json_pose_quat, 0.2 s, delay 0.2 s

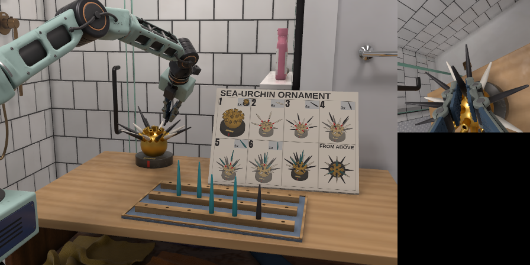R 816 -148 167, 58 33 -74, -7 -89 -45, 11. Base. Camera -542 -535 425, 95 20 -22, 21 -98 0
{"arm": {"position": [0.816, -0.148, 0.167], "rotation": [0.209, -0.928, 0.102, -0.291], "gripper": 0.011}, "base": [0.000, 0.000, 0.000]}

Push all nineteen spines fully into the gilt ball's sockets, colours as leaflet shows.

{"arm": {"position": [0.811, -0.141, 0.153], "rotation": [0.210, -0.928, 0.103, -0.290], "gripper": 0.000}}
